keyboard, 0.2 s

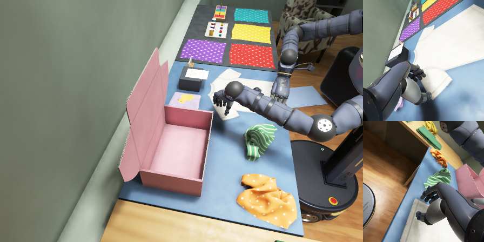R 457 744 785, 0 100 0, -29 0 -96, 36, tips 15 22 124, 21 72 125, 4 72 125, -12 73 122, -28 75 109. L 200 744 765, 0 100 0, 11 0 -99, 43, tips 15 -18 124, 21 -76 125, 4 -76 125, -12 -77 122, -27 -79 109. Base. Camera 1588, 0 73 68, 100 1 0

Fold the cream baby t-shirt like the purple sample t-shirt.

R> f15 s1 x1 L> a1 f14 s1 i1
